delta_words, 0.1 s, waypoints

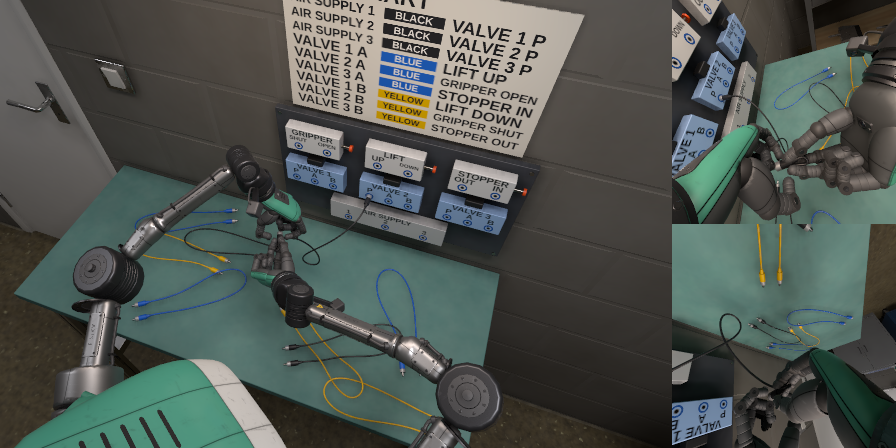R -133 866 586, -6 -4 100, -59 81 0, 3, tips 15 36 125, 25 56 126, 8 53 127, -10 41 57, -22 41 52. L -137 878 607, -27 95 -17, -94 -30 -16, 17, tips 18 -23 107, 17 -66 107, 7 -43 74, -10 -41 64, -22 -40 58. Base. Camera 1104, -1 80 59, 100 1 0

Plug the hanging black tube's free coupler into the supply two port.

R right 60 down 30 tipnear 1 cw 6 close 3t502517494i497490496m497488494r500503498l500500500 L left 30 up 20 away 30 tipright 1 close 4t499496499i500499500m500500500r500500502l500500500 B500500500
